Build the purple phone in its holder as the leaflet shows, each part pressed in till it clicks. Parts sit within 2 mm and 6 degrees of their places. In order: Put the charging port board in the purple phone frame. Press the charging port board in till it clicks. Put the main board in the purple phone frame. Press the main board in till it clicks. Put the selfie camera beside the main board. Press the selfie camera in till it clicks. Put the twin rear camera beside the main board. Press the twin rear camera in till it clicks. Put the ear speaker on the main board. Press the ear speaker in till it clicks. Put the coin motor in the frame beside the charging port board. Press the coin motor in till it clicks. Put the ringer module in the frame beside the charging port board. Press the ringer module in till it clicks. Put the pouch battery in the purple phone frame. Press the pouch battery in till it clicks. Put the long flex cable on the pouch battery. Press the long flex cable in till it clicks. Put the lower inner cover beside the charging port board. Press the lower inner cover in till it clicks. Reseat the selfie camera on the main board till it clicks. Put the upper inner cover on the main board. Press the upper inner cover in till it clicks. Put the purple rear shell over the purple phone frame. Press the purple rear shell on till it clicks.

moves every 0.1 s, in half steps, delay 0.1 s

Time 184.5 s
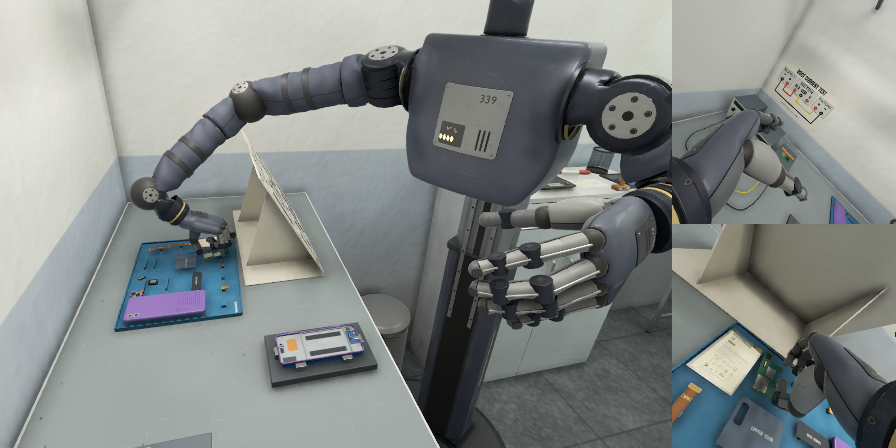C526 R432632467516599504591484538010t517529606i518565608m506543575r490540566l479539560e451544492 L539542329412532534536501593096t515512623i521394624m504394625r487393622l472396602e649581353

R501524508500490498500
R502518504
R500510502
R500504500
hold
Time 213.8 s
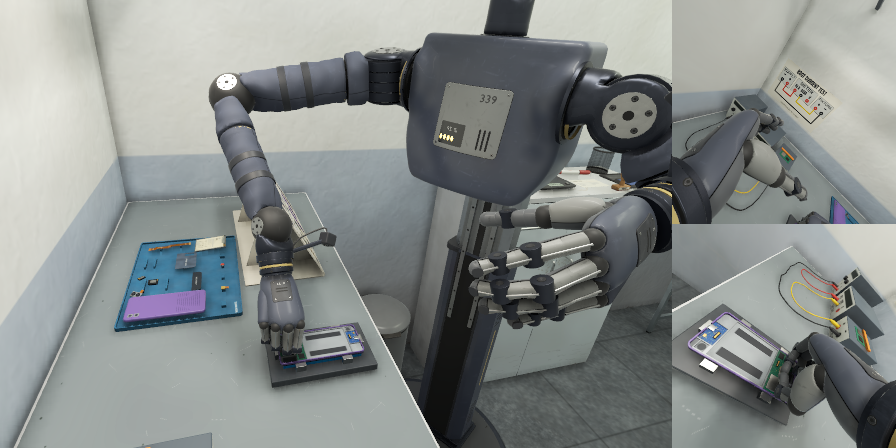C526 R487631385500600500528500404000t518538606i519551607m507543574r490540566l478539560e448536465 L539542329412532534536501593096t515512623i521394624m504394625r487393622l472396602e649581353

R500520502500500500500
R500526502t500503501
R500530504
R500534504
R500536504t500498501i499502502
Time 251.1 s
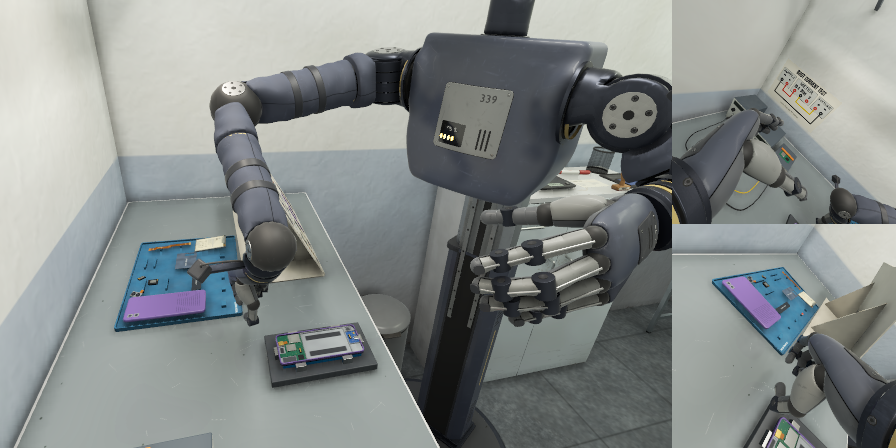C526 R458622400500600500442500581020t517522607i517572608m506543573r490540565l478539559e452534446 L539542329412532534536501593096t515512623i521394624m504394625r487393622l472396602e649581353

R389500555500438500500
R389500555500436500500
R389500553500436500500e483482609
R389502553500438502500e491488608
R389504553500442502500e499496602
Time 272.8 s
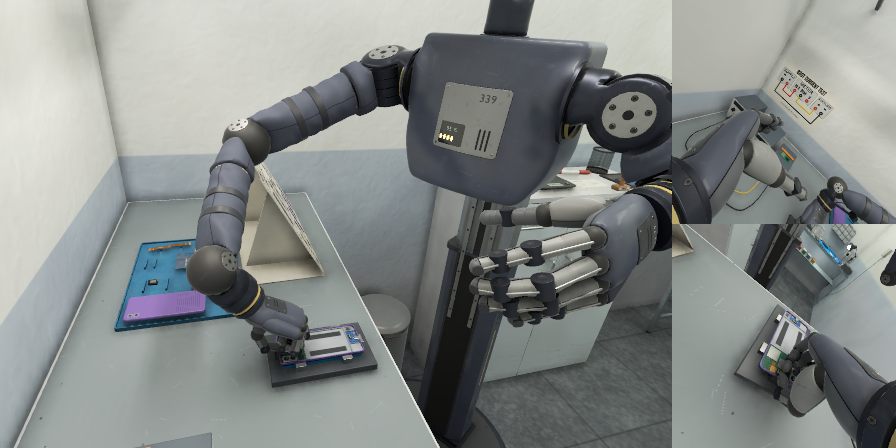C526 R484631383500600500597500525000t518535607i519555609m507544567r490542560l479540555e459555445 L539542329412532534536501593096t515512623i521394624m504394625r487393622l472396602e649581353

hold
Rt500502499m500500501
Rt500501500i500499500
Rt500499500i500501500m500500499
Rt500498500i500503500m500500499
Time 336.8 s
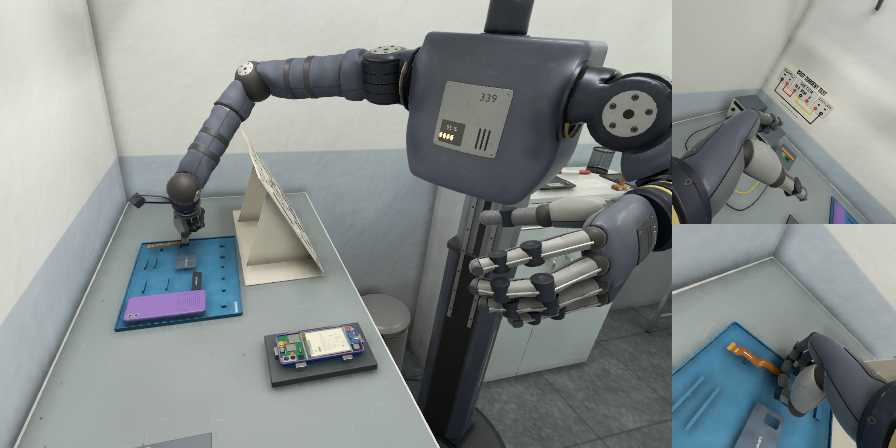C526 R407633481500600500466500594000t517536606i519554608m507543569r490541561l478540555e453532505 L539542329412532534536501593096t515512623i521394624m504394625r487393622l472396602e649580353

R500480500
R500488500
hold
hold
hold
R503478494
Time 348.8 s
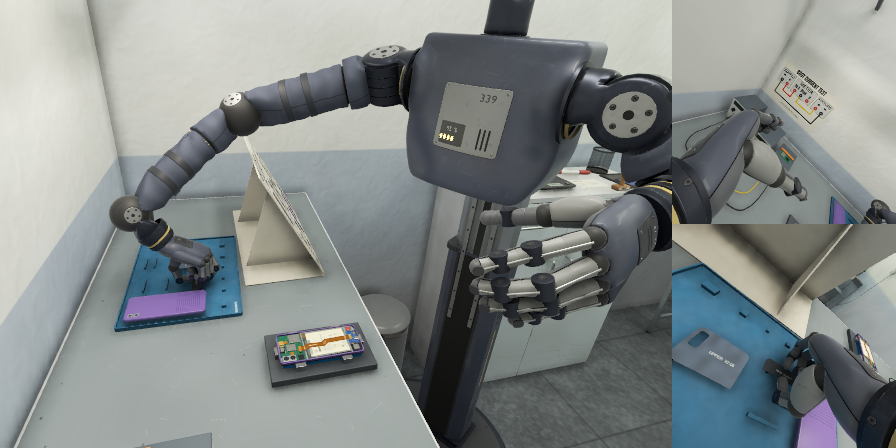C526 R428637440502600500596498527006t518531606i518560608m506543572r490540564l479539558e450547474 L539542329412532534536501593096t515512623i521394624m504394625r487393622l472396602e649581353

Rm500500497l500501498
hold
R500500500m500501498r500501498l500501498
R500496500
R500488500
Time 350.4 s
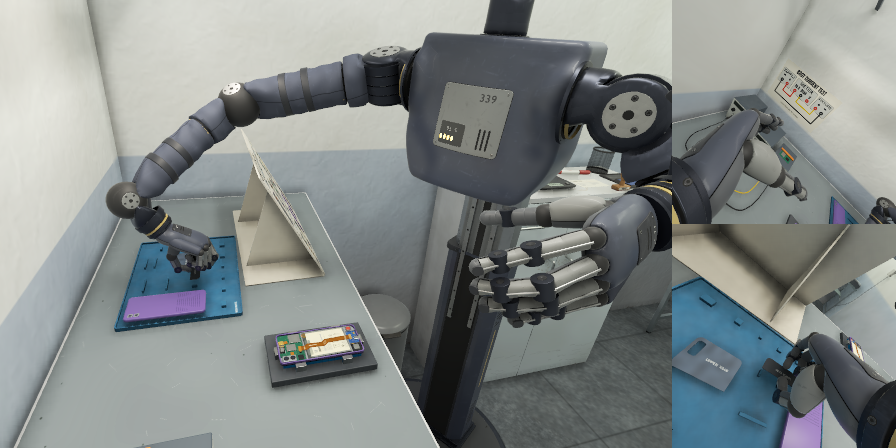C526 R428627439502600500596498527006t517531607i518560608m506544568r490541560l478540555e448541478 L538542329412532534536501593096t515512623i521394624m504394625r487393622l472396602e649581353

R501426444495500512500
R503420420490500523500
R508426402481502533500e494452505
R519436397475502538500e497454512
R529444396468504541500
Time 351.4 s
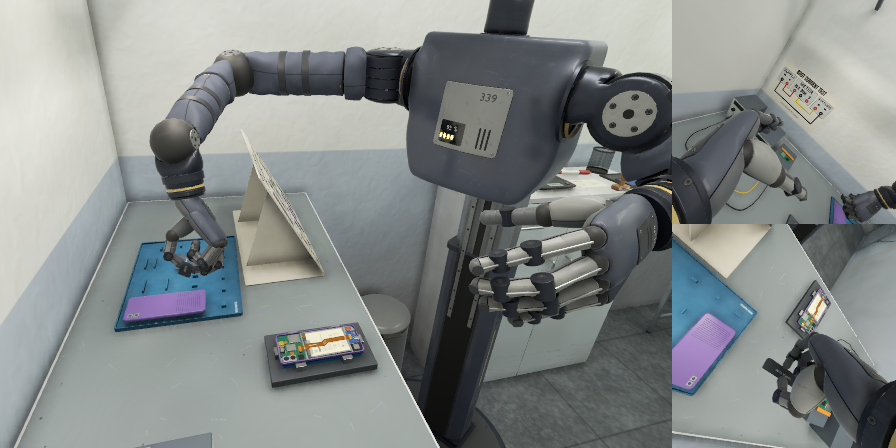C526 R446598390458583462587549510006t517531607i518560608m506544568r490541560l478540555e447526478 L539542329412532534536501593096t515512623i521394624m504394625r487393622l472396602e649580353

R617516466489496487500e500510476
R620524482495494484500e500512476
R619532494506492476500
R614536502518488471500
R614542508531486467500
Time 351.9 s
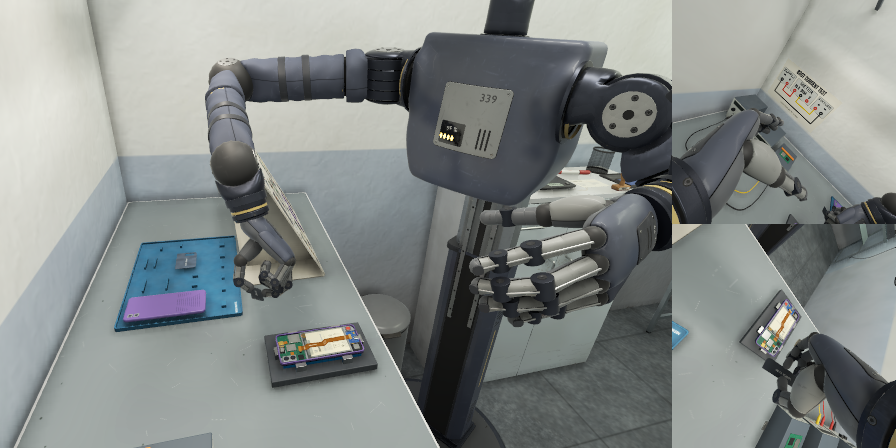C526 R479605385477589462593531517006t517531607i518560608m506544568r490541560l478540555e447531468 L539542329412532534536501593096t515512623i521394624m504394625r487393622l472396602e649581353

R611546511537490467500
R609550515541492471500
R603558519538494479500
R597564520529496486500
R577562519519500492500
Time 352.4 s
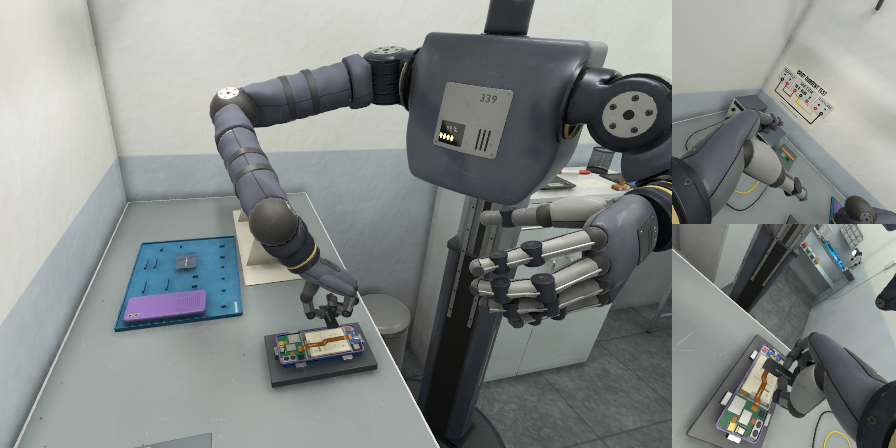C526 R509621391500600494596501529006t517531607i518560608m506544568r490541560l478540555e454544448 L539542329412532534536501593096t515512623i521394624m504394625r487393622l472396602e649581353

R547554512
R521538508
R506516504
hold
hold
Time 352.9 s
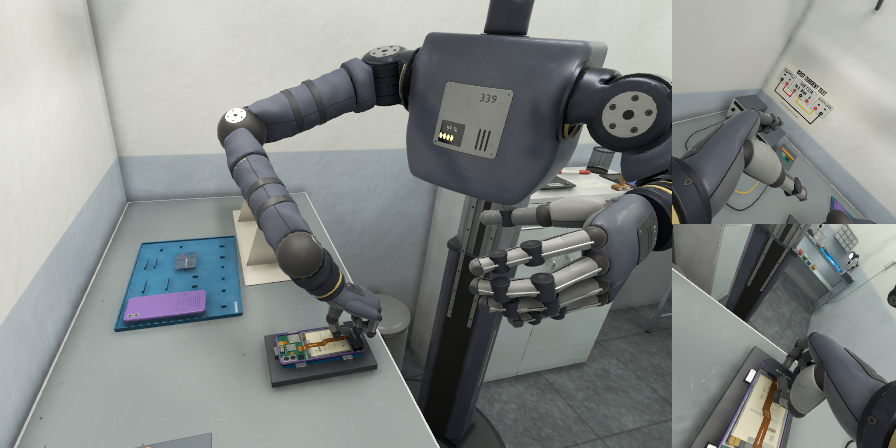C526 R516629393502600497596499528006t517531607i518560608m506544568r490541560l478540555e457549446 L539542329412532534536501593096t515512623i521394624m504394625r487393622l472396602e649581353

hold
R502504500
R502510500
R502510500
R500506500500502500500
R498504500
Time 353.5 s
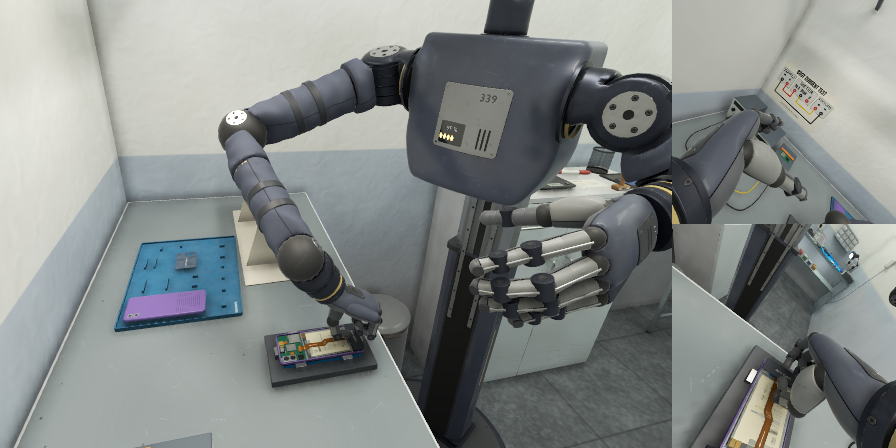C526 R516631393502600497596499528006t518531607i518560608m506544568r490541560l478540555e457551446 L539542329412532534536501593096t515512623i521394624m504394625r487393622l472396602e649581353

Rt500502498i500497499
hold
hold
Rt500501499i500498499
Rt500499500i500499500
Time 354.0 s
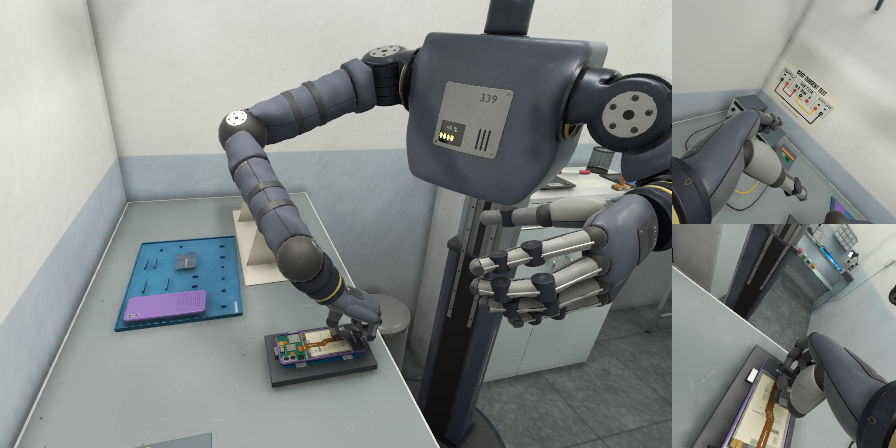C526 R516631393502600497596499527005t518532606i518560608m506544568r490541560l478540555e457551446 L539542329412532534536501593096t515512623i521394624m504394625r487393622l472396602e649581353

Rt500498500i500501500
Rt500497500i500503500
Rt500495501i500505500
Rt500497500i499507500m500500502r500500501l500500501
Ri499505500m500499504r500500502l500499502
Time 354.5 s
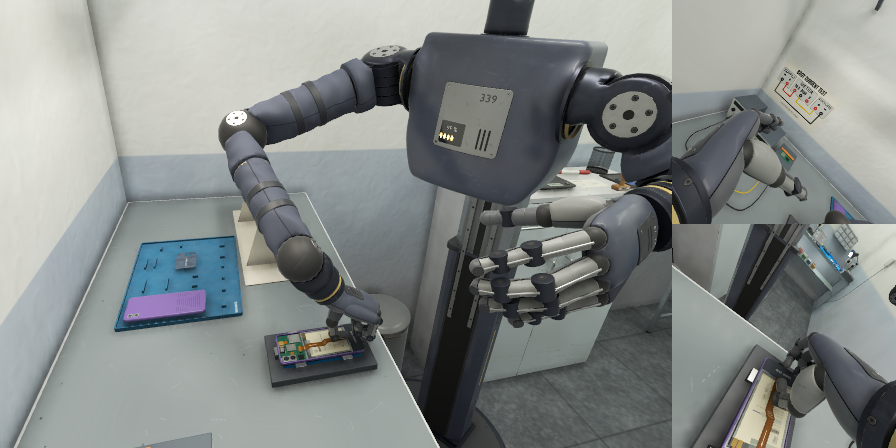C526 R516631393502600497596499527012t518527607i518565608m506544568r490541561l478540555e457551446 L539542329412532534536501593096t515512623i521394624m504394625r487393622l472396602e649581353

Ri500502500m500499505r500499504l501499504
R502498500r500499504l501499503
R502494500m500500502r500500502
R500490500r500500502l500500501
R498488500l500500501
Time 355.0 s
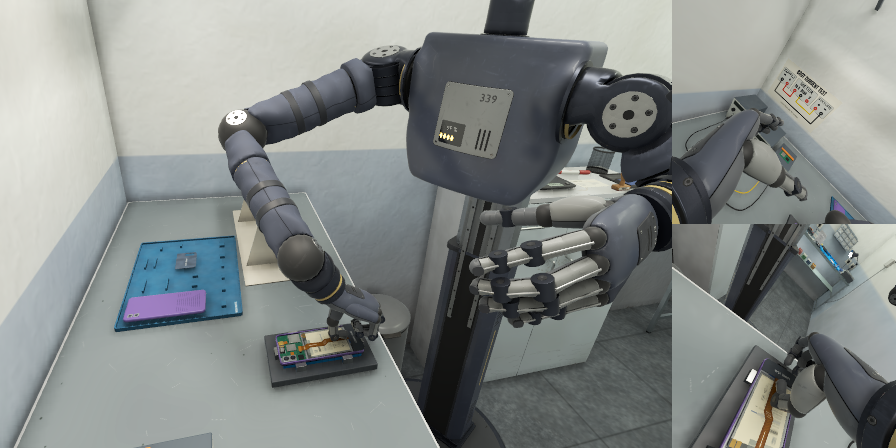C526 R516630393502600497596499527013t518527606i518567608m506543574r490540565l479539559e457550446 L539542329412532534536501593096t515512623i521394624m504394625r487393622l472396602e649581353

R500490500m500500501
hold
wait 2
Rt500505500i500494500
R500502500502500500500
Ri500494500
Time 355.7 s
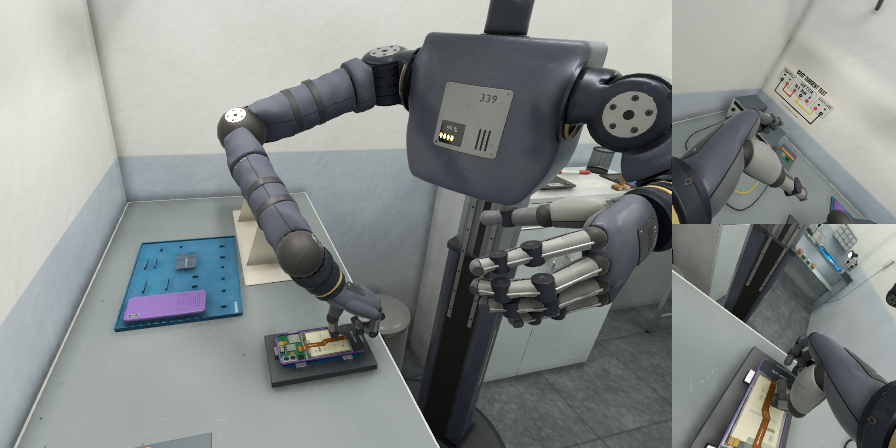C526 R516629393502600497596499527010t518529606i518564608m506543574r490540566l479539559e457549446 L539542329412532534536501593096t515512623i521394624m504394625r487393622l472396602e649581353

R500504500504500502500t500502500i501494500
Ri501494500
R500502500502500502500t500502500i501494500
R498502500t500503500i501494499
R498502500502500500500t500504500i501495499
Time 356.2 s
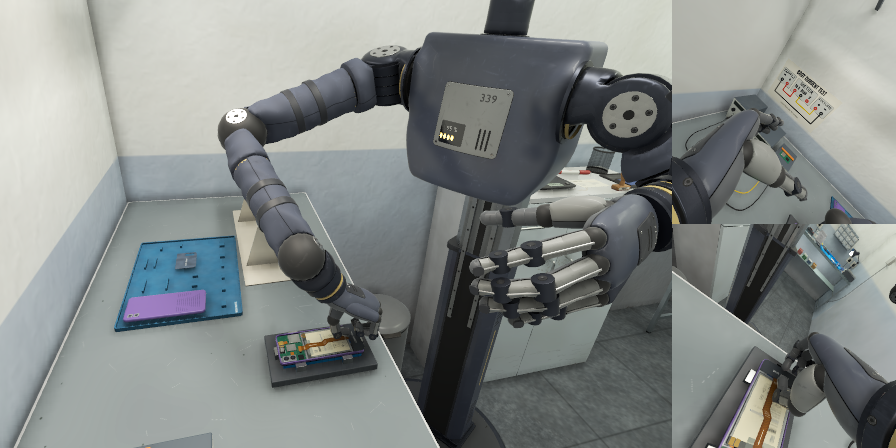C526 R516629393500600500596500527001t518533607i519555609m506543574r490540566l479539559e457549444 L539542329412532534536501593096t515512623i521394624m504394625r487393622l472396602e649581353

R500504500t500504500
R502506500t500504500i500498500
R502508500t500503500
R500508500t500504500
R500510500t500504500
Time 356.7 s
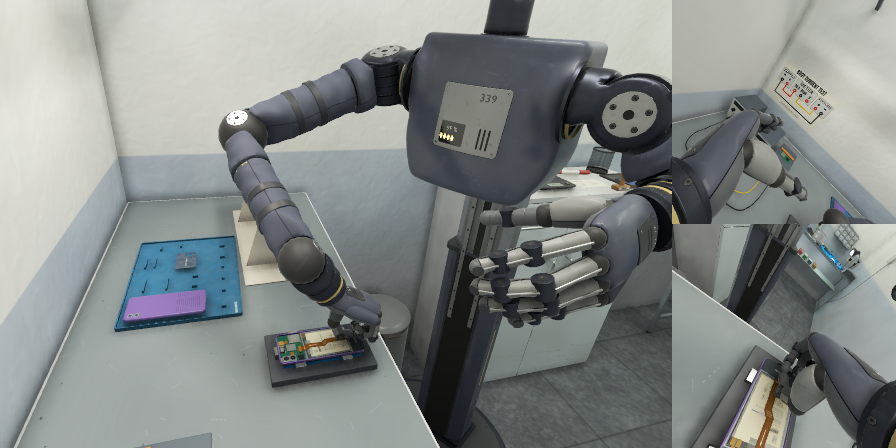C526 R516631393501600500596499527000t518538607i520551608m506543574r490540566l479539559e458550444 L539542329412532534536501593096t515512623i521394624m504394625r487393622l472396602e649580353

R500514500t500505500
R500516500t500500499i500499500
R500516500t500503498i500497499m500500498r500500498l500500499
R500516500t501504498i501496499m500500497r500500497l501500497
Rm500500497
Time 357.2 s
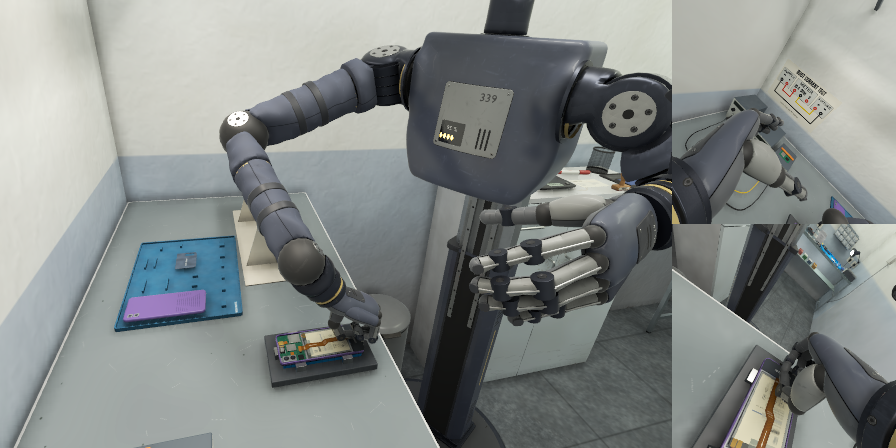C526 R516631393501600500596499527000t517539605i520550606m506543573r490540564l479539558e458551444 L539542329412532534536501593096t515512623i521394624m504394625r487393622l472396602e649581353

Rm500500497r500500497
Rm500500497r500500497l501500497
Rt500504499l500500498
R496510502t499497502i498503501m500500499r499500500l500500499
R494504501t497485503i497517503m500500503r500500502l500500502
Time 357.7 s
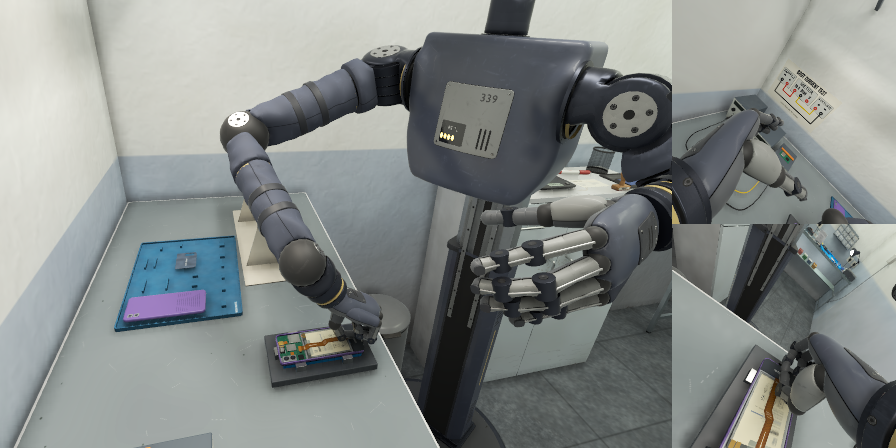C526 R517631393501600500596499527000t518539605i521550606m506543569r491540561l479539555e458551444 L539542329412532534536501593096t515512623i521394624m504394625r487393622l472396602e649581353

R488494499t497479503i496526503m500500505
R480484494t497478503i496527502m500500502r500500502l500501504
R465482489t499485500i497521499m500500503r500500502l500500503
R449484486i499507499l500500502
R443488485t501498499i500501500r500500502
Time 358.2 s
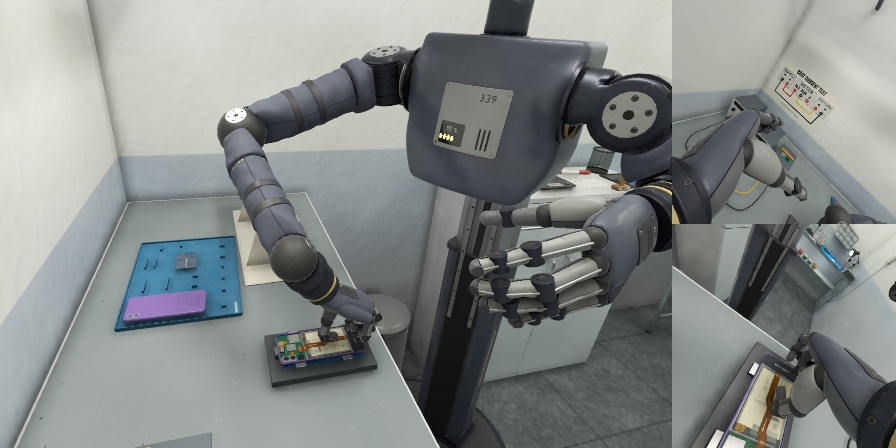C526 R509628391501600500596499527032t515515608i515582608m506543574r491540564l479539559e456548445 L539542329412532534536501593096t515512623i521394624m504394625r487393622l472396602e649581353

R445488485t501500500i500497501l500500501
R457490488
R469492491
R484496495
hold
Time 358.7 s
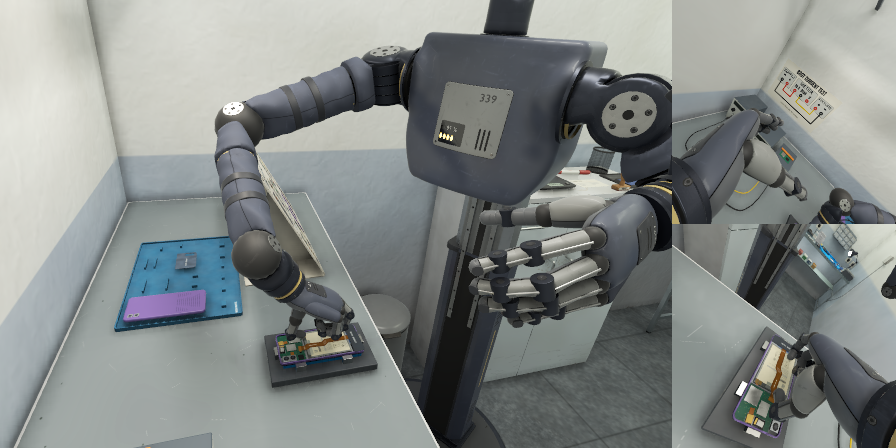C526 R499626388501600500596499527031t516515608i516579609m506543575r491540566l479539560e456547446 L539542329412532534536501593096t515512623i521394624m504394625r487393622l472396602e649580353

hold
hold
R488504501
R474506502
R460506503500500498500
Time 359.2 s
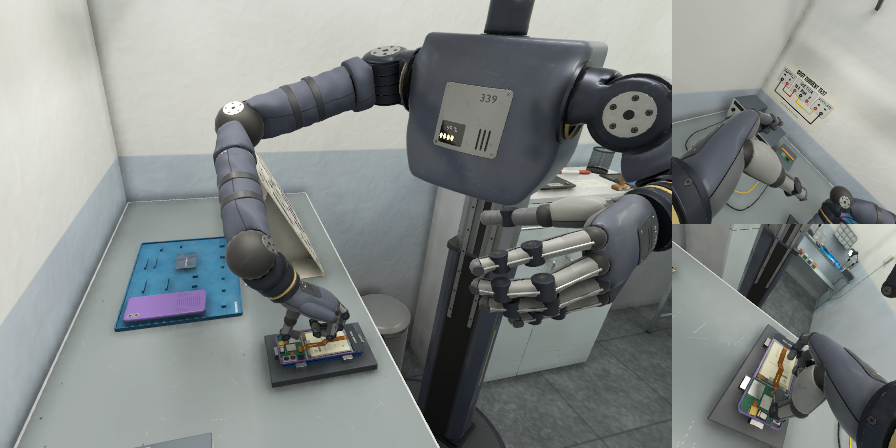C526 R496626388500600500596499527031t516515608i516579609m506543575r490540566l479539560e455547446 L539542329412532534536501593096t515512623i521394624m504394625r487393622l472396602e649581353

R450508504500500496500
R446510503502500496500
R446508503
R446508501500500498500
R448510502500500496500
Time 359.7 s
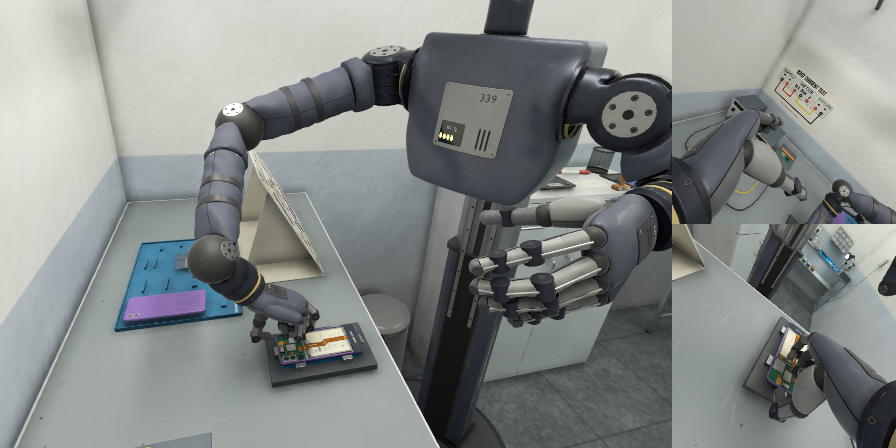C526 R481629389504600501596496527031t516515608i516579609m506543575r490540566l479539560e455548448 L539542329412532534536501593096t515512623i521394624m504394625r487393622l472396602e649581353

R466514501
R484518501
R496514500
R500508500
hold
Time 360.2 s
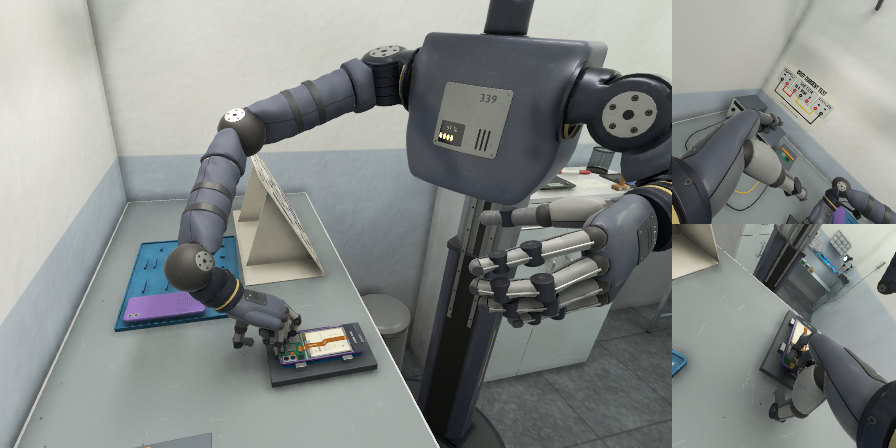C526 R477632389505600501596495527031t516515608i516579608m506543575r491540566l479539560e457550446 L539542329412532534536501593096t515512623i521394624m504394625r487393622l472396602e649581353

R500502498
R500502496
R500502496
R500502496
R500502496
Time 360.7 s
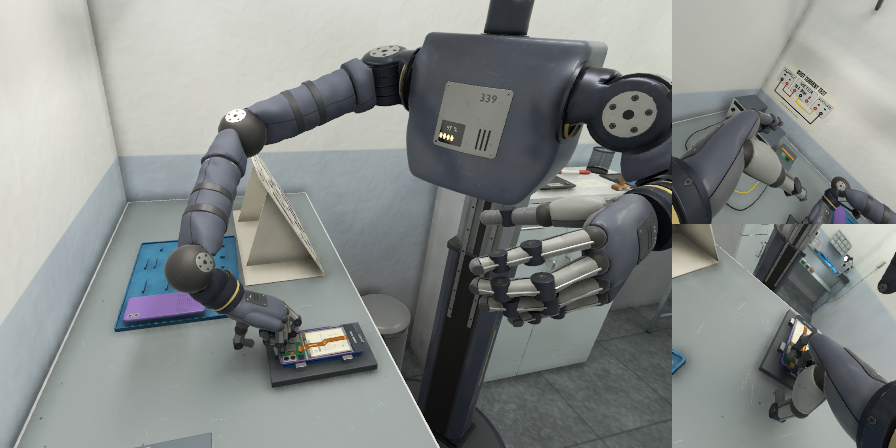C526 R477632388505600502596495527031t516515608i516579608m506543575r491540566l479539560e457550446 L539542329412532534536501593096t515512623i521394624m504394625r487393622l472396602e649581353

hold
hold
R500502498
R502502496
hold
Ri499501501
R500502496i499502501
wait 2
R500500496
R502496498
R508488501i499502501
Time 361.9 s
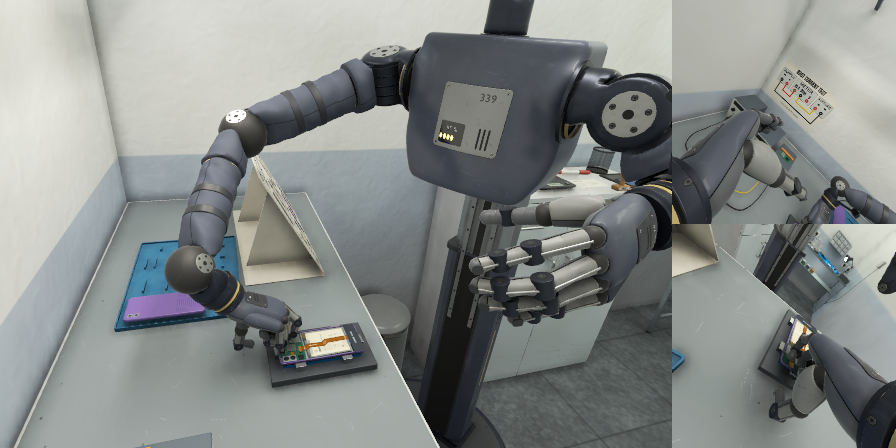C526 R477632388505600502596495528031t516515608i516578608m506543575r490540566l479539560e457550445 L539542329412532534536501593096t515512623i521394624m504394625r487393622l472396602e649581353

R516482499
R536486499500500504500i500499500e494482503
R558492499i500499499
R568494500498500504500
R566496500497500506500
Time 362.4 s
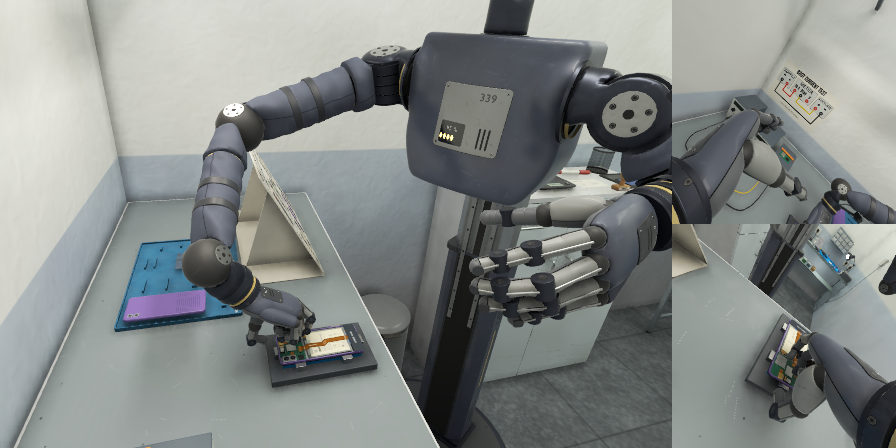C526 R488629388502600501596498528031t516515608i516579608m506543575r491540566l479539560e456547446 L539542329412532534536501593096t515512623i521394624m504394625r487393622l472396602e649580353

R552496498
R540496499500500502500
R522498500
hold
hold
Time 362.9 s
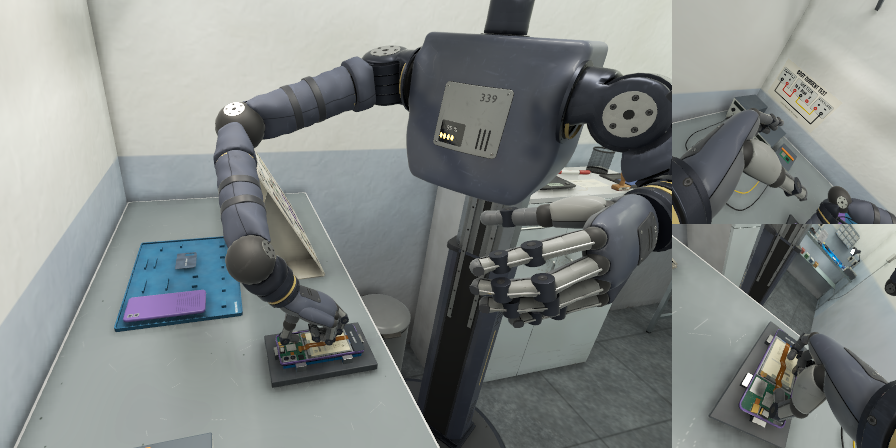C526 R497628387500600500596500528031t516515608i516579608m506543575r490540566l479539560e456547445 L539542329412532534536501593096t515512623i521394624m504394625r487393622l472396602e649580353

R492502499500484498500
R484502497500466496500
R479500492503448494500
R473500490505436492500
R471502489507430493500
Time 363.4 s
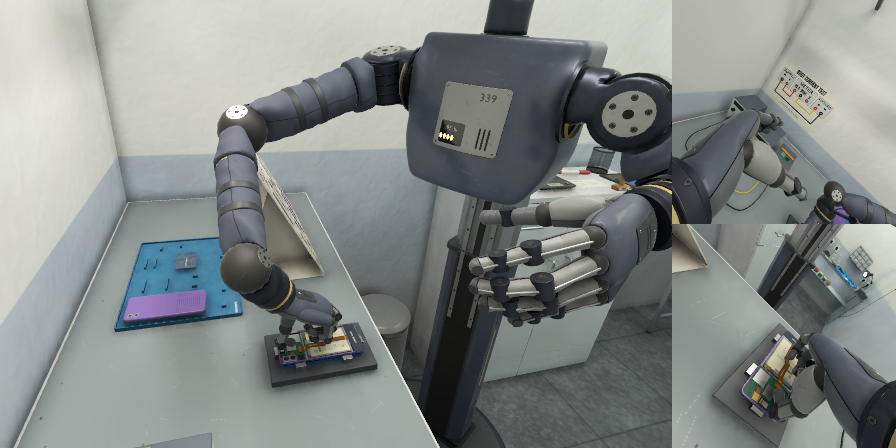C526 R494628386503600502584496555031t516515608i516579608m506543575r490540566l479539560e461548436 L539542329412532534536501593096t515512623i521394624m504394625r487393622l472396602e649580353

R471502489506428495500
R471500489506428497500
R471500489508432499500
R475504490508440499500
R481510492506452499500
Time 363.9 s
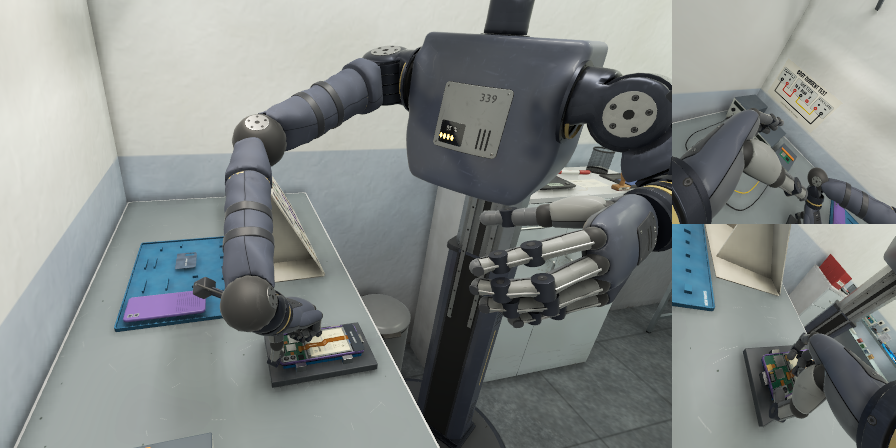C526 R485629384504599512528487595031t516515608i516579608m506543575r490540566l479539560e473548420 L539542329412532534536501593096t515512623i521394624m504394625r487393622l472396602e649580353

R488516497502472500500
R496518500
R500514500
R502508500500500500500
R500504500
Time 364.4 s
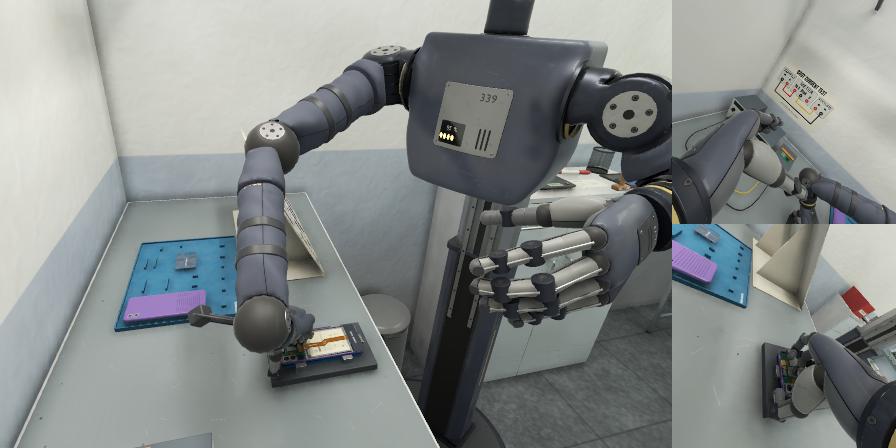C526 R484632383503599514516486598031t516515608i516579608m506543575r491540566l479539560e476549418 L539542329412532534536501593096t515512623i521394624m504394625r487393622l472396602e649580353

hold
hold
R500502500i500499501
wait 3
R498502500
R496502500i500499501
R494502501
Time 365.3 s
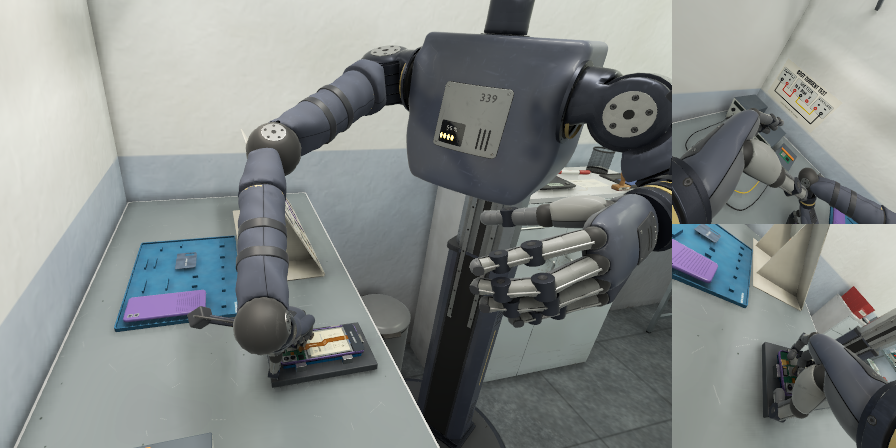C526 R483632383503599514516486598031t516515608i516579608m506543575r490540566l479539560e476550418 L539542329412532534536501593096t515512623i521394624m504394625r487393622l472396602e649580353

hold
R496502502
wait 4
Ri500501500
R498502500
R498502498
hold
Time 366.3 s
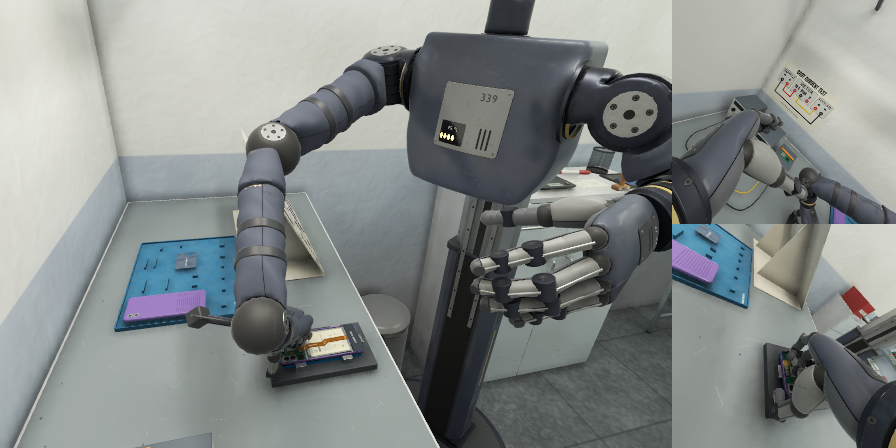C526 R483633383503599514516486598031t516515608i516579608m506543575r490540566l479539560e476550418 L539542329412532534536501593096t515512623i521394624m504394625r487393622l472396602e649580353

hold
hold
Ri500499500
hold
R502502498
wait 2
R502500498
Ri500499500
R500502498
hold
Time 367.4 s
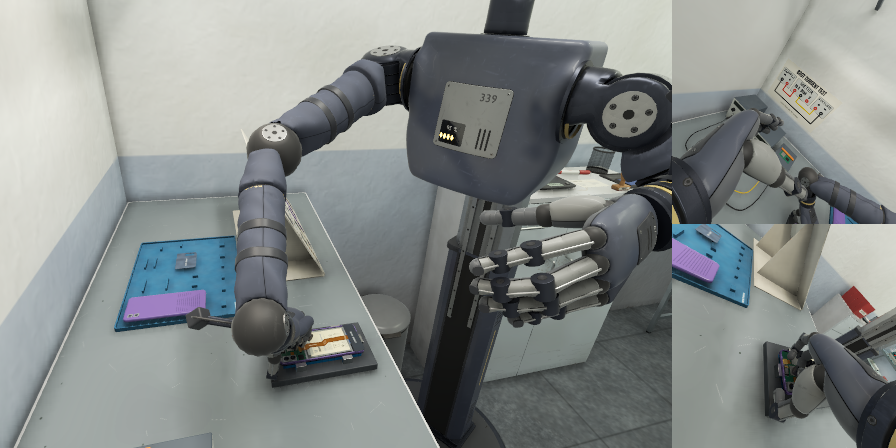C526 R483633383503599514516486598031t516515608i516579608m506543575r491540566l479539560e477550417 L539542329412532534536501593096t515512623i521394624m504394625r487393622l472396602e649580353

hold
Ri500498500
Ri500498501
R500500498
hold
Ri500497500
R500502498
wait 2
R500502496
hold
R502502496i501496499
R502502496
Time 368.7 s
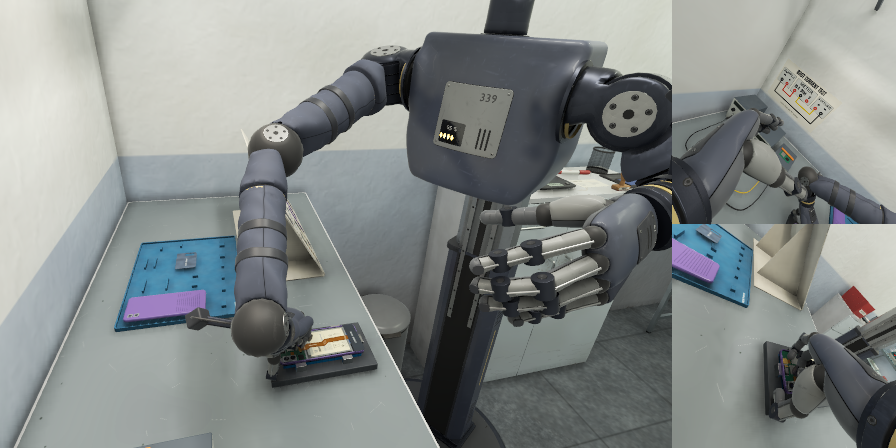C526 R483632382503599514516486598032t516515608i516580609m506543575r490540566l479539560e477550417 L539542329412532534536501593096t515512623i521394624m504394625r487393622l472396602e649580353

R503502494
Ri500495499
hold
Ri500494499
hold
Ri500493499
hold
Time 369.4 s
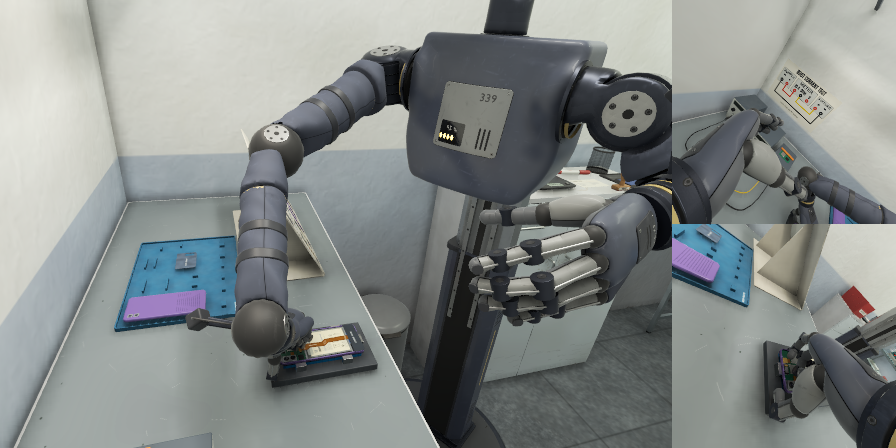C526 R483633382502599514516486598032t516515608i516581608m506543575r491540566l479539560e478550417 L539542329412532534536501593096t515512623i521394624m504394625r487393622l472396602e649580353

hold
R502502494i500493499
R503502492i501492499
hold
R503502490
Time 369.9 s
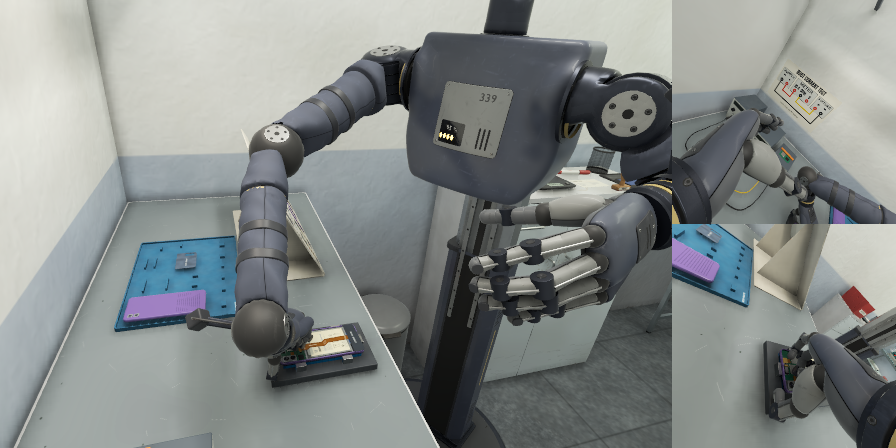C526 R483633382502599514516486598032t516515608i516581609m506543575r490540566l479539560e478550416 L539542330412532534536501593096t515512623i521394624m504394625r487393622l472396602e649580353

hold
R503504490i500491498
Ri500490498
hold
Ri500489497
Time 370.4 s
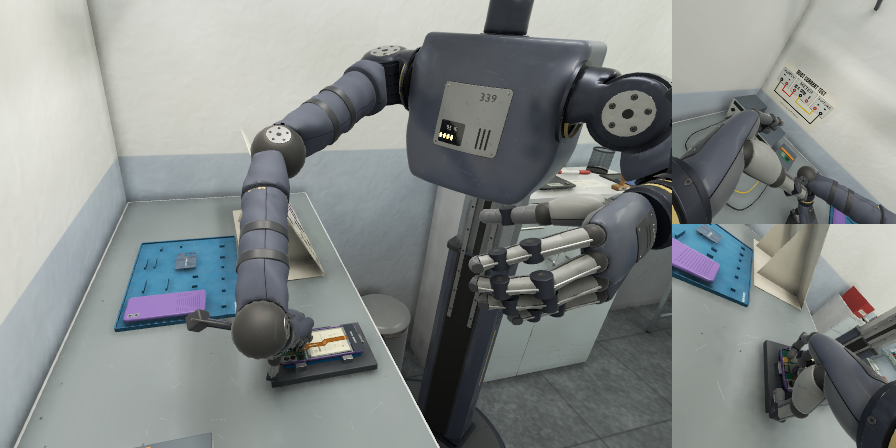C526 R483633382502599514516486598032t516515608i516581609m506543575r490540566l479539560e479550416 L539542330412532534536501593096t515512623i521394624m504394625r487393622l472396602e649580353

Ri501488497
hold
Ri501488497
R503502490i501487497
R503500488
